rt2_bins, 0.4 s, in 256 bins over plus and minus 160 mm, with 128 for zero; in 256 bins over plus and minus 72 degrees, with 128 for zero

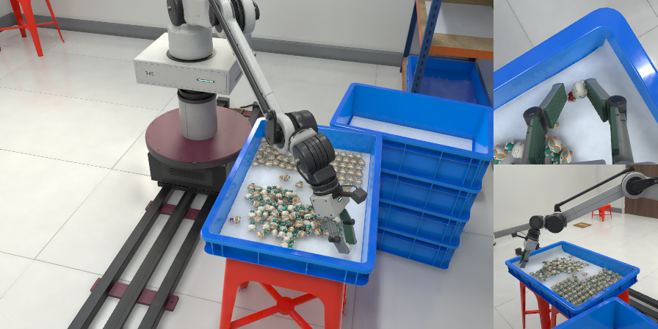R 785 680 518, 17 43 -88, 93 -37 0, 26. Base. Camera 1601 645 1324, -78 -21 -59, -26 97 1

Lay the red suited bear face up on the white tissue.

0 128 128 119 128 128 128 202 128 128 128
